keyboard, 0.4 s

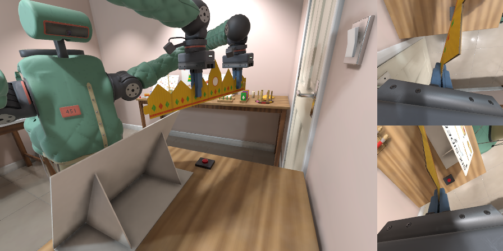R 22 92 545, 0 100 0, -70 0 72, 1. L 196 100 714, 6 100 6, -70 0 72, 1. Base. Camera 423, -2 35 94, 100 6 0

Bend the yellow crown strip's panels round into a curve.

R> a13 w8 e13 x1 L> a16 f1 q13 x1
